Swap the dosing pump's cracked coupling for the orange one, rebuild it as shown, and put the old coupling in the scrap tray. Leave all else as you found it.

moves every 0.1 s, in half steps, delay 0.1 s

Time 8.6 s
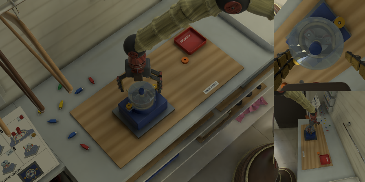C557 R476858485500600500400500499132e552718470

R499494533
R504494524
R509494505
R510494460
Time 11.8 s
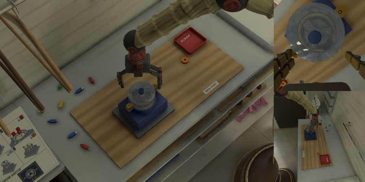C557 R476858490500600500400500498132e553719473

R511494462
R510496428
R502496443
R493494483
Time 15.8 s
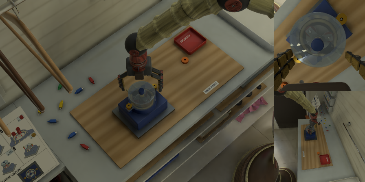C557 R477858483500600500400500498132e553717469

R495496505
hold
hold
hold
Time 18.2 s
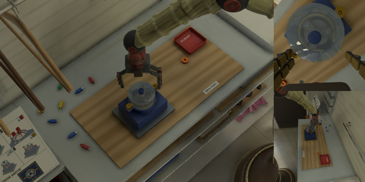C557 R476858489500600500400500498132e553719473

R511494462
R508496428
R499496441
R493494483
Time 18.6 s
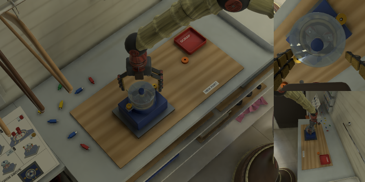C557 R477858483500600500400500498132e553717469

R494496517
R496496531
R497496537
R497494537
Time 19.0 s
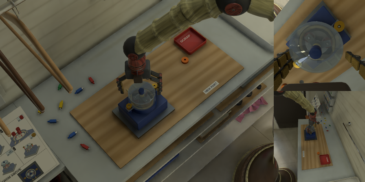C557 R476858483501600500400501499132e553718469

R499496535
R501496532
R503494522
R508494503
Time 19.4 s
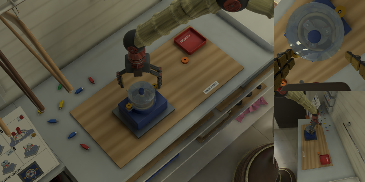C557 R476858490500600500400500498132e553719473

R512496460
R510496428
R500494443
R493496483
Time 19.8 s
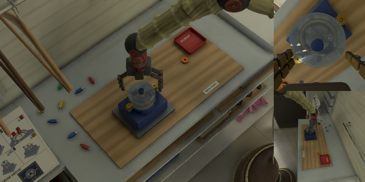C557 R477858483500600500400500498132e553717469

R494498517
R498498531
R497496535
R499496533
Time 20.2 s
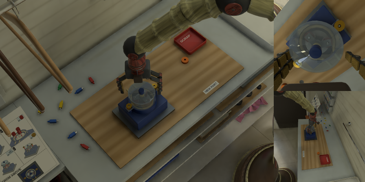C557 R476858483500600500400500498132e553718469

R499494533
R499494533
R503494522
R510496502
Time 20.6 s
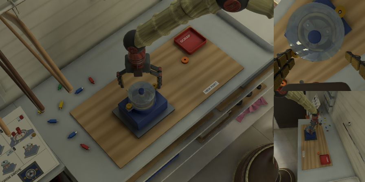C557 R476858490500600500400500498132e553719473

R510494460
R508496428
R499494441
R495496481
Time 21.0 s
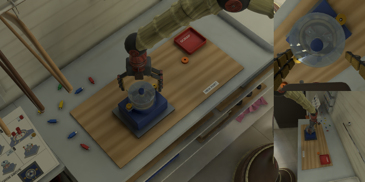C557 R477858483500600500400500498132e553717469

hold
hold
hold
R500496500
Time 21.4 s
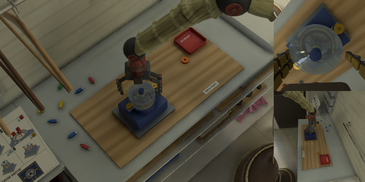C557 R476858481500600500400500498132e553718468

R502494502500502502460
R511488521500512502460
R522482541500522500460
R534480550500528500500
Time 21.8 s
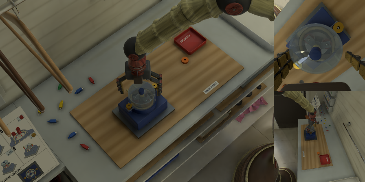C557 R476858482500600500400500502132e553717468

R537480543500530500460
R536480525500530500460
R533480507502530500460
R534484497502530498460
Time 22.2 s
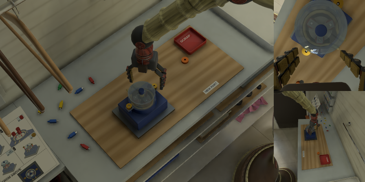C557 R483854491499600500403499523107e558712473

R533490493500530498460
R531494491500530500460
R529496490500528500460
R517496489500516500460
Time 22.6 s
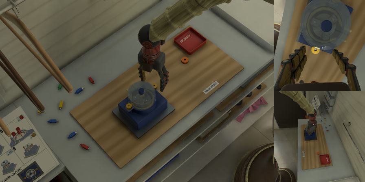C557 R489853489500600500411499545070e561707472

R505496491500506500460
R497496492500500500463
R497496492
hold
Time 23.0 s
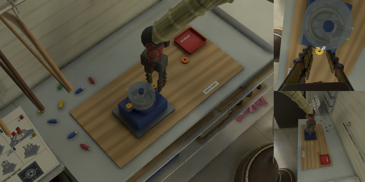C557 R491852487499600500414499552033e561706471

R502496498500500500500
R504496499
hold
R504496499500500500492
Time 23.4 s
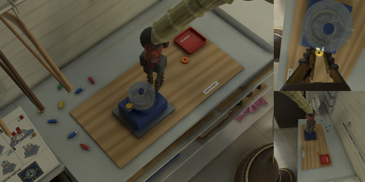C557 R490853487500600500414500551021e561706471

hold
hold
hold
hold
hold
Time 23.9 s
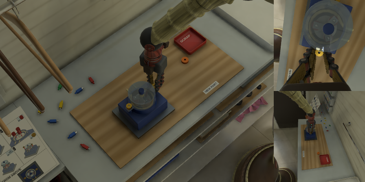C557 R490853487500600500414500551020e561706471

R504494501
R504488501
R504486499
hold
hold
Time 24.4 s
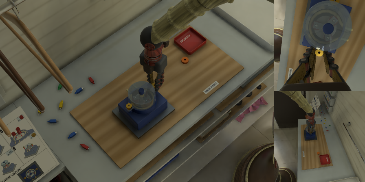C557 R490851487500600500414499551020e562705471

hold
R502480502
R504460501
R515444506
R532444511
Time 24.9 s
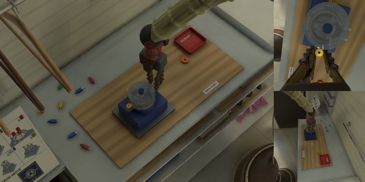C557 R490848487500600500414500551020e563703471

R560470525
R586502536
R599524540
R597528540500500500504
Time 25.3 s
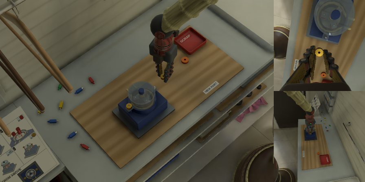C557 R502842491499600500414499551020e571695473

R597532538
R594534537
R594536537
R594538537
